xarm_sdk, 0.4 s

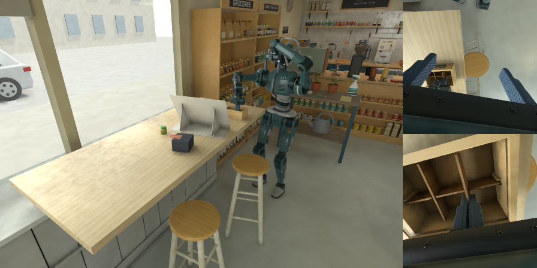R 579 -47 1077, 0 1 -100, -28 96 1, 2. L 285 45 1393, 0 0 -100, 0 100 0, 110. Base. Camera 1977 1142 1739, -58 -69 -43, -76 65 -1
right.set_servo_cartesian([578.7, -47.2, 1076.6, 179.4, 0.4, -163.5])
right.set_gripper_position(14)
left.set_servo_cartesian([285.0, 44.5, 1392.9, -180.0, 0.0, -180.0])
left.set_gripper_position(850)
base.move(0.0, 0.0, 0.0)

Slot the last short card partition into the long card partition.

right.set_servo_cartesian([578.7, -47.1, 1066.1, 179.7, 0.0, -163.5])
right.set_gripper_position(0)
